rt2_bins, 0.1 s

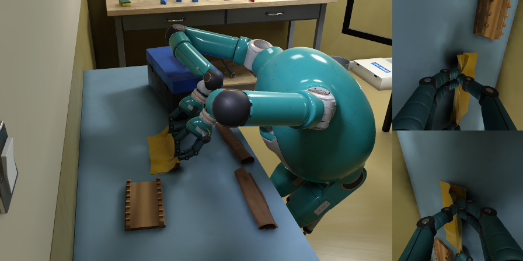R 462 -72 43, 61 -1 -79, -79 2 -61, 0, tips 0 -6 146, 12 4 147, -12 6 147. L 466 79 41, 61 -1 -79, 79 -1 61, 0, tips 0 7 146, 12 -5 147, -12 -4 146. Base. Camera 643 1180 788, -18 -84 -51, -98 21 0

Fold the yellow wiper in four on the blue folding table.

0 127 128 128 128 128 128 255 128 128 128 128 128 128 128 128 128 127 128 128 129 127 128 255 128 128 128 128 128 128 128 128 128 128 128 128
